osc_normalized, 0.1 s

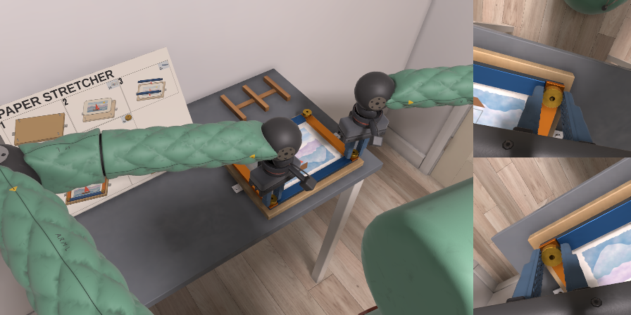R 545 -357 848, 0 -1 -100, 18 98 -1, 23. L 516 -88 848, 1 0 -100, -15 99 0, 23. Base. Camera 69 242 1640, 57 -30 -76, -46 -89 1

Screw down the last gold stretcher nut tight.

[0.000, 0.000, 0.000, 0.002, 0.002, -0.320, 1.00, 0.000, 0.000, 0.000, -0.001, 0.003, -0.326, 1.00, 0.000, 0.000, 0.000]
